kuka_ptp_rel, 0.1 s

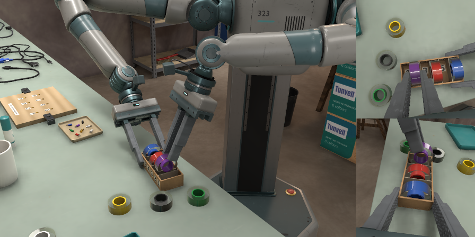R joints 2 101 -46 137 152 20 105, 464 -385 20, 73 38 -57, 46 -89 0, 59. L joints 93 -15 -94 80 -101 66 35, 538 -332 80, 19 -36 -91, -88 -47 -1, 18. Torso joints 611. Camera 1261 -296 552, -89 -2 -46, -2 100 0

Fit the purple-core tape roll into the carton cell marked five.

R: GRIP(57.7)
L: PTP_REL {A1 0.92, A2 -0.07, A3 0.84, A4 0.22, A5 0.71, A6 0.78, A7 0.15}
L: GRIP(12.3)
